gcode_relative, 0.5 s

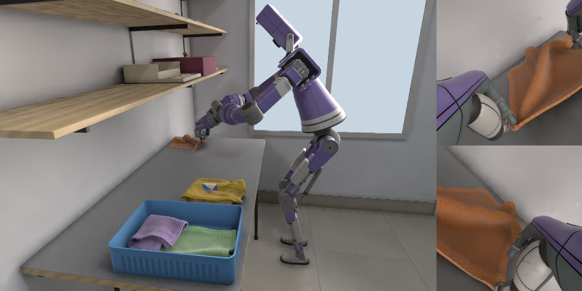R 649 -85 34, 7 2 -100, 95 30 7, 26, tips 15 18 124, 15 75 125, 6 44 75, -10 40 66. L 579 121 59, 14 0 -99, -99 -2 -14, 0, tips 5 -48 120, 18 -48 122, 7 -45 63, -10 -43 56. Base. Camera 125 1682 569, 21 -92 -32, -98 -21 -3

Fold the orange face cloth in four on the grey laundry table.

T1 G91 G1 X0.3 Y-0.1 Z-17.5 A0.0 B0.0 C0.2 S26.9
